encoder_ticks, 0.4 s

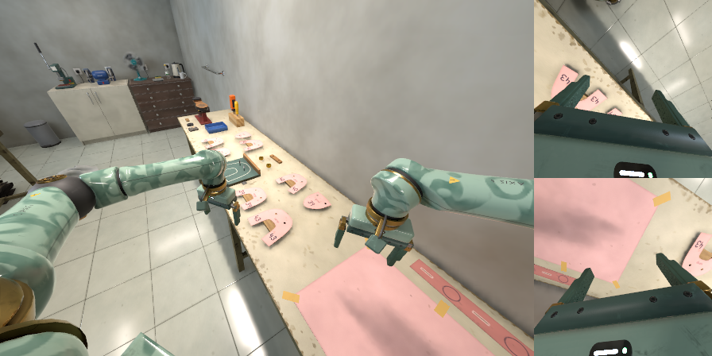R joints 105 24 -109 100 -109 88 -132, 454 -85 208, 0 0 -100, 0 100 0, 110. L joints 66 60 -70 101 108 -105 72, 459 339 139, 0 0 -100, 0 100 0, 110. Torso joints 373. Base. Head 23 38. Camera 135 34 623, 73 31 -61, 39 -92 0
3242,2321,810,3186,803,3050,544,110,2798,2726,1248,3192,3273,856,2866,110,373,0,0,2048,2309,2476

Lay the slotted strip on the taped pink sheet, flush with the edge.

3243,2322,811,3188,802,3050,546,110,2798,2727,1248,3194,3273,855,2867,110,373,9,-12,2069,2309,2476
